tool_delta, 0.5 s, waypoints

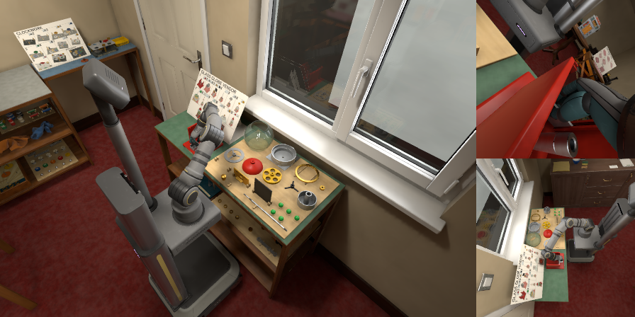R -232 1067 1102, -9 99 10, -74 0 -68, 1, tips 12 33 105, 19 47 105, 4 47 104. Base. Camera 1920, 0 74 68, 100 0 0

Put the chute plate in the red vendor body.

R500500501500500500514t500491500i500508500m500508500 B500500500
